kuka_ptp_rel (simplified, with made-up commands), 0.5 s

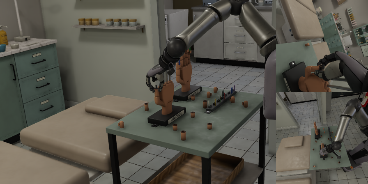R joints 144 26 33 109 -95 -50 71, 538 -133 1012, 0 -23 -97, 100 -2 1, 12, tips 12 27 104, 20 51 105, 5 53 105, -9 36 47. Torso joints 756. Base. Camera 93 1188 1468, 35 -88 -31, -94 -34 -8

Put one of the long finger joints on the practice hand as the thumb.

PTP_REL {A1 2.51, A2 0.18, A3 2.00, A4 -3.13, A5 6.35, A6 -2.71, A7 -4.95}
GRIP(32.3)
SET_thumb({thumb_x -0.9, thumb_y -12.2, thumb_z 0.4})
SET_index({index_x 0.3, index_y 12.9, index_z 0.4})
SET_middle({middle_x 0.0, middle_y 10.8, middle_z 0.3})
SET_ring({ring_x 0.0, ring_y -0.7, ring_z 4.1})
